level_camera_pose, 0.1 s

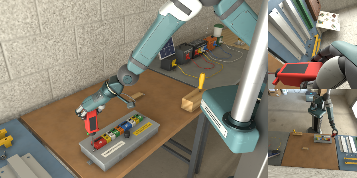R -156 540 727, -25 87 42, -88 -2 -48, 36, tips 14 22 124, 21 72 125, 4 73 125. Base. Camera 1588, 1 50 86, 100 -2 0
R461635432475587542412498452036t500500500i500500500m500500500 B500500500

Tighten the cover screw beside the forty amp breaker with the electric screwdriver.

R461637432476588542412498452021t507532490i499478493m500490497
